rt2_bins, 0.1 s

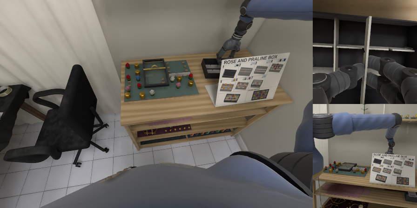R 865 -591 88, -5 11 -99, 9 99 11, 0, tips 0 -10 176, 15 10 177, -15 9 178. Base. Head -6 57. Camera 127 -15 717, 54 -5 -84, -10 -99 0

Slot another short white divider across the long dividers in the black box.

0 128 128 125 128 126 128 255 128 128 128 128 128 128 128 128 128 128 128 128 128 128
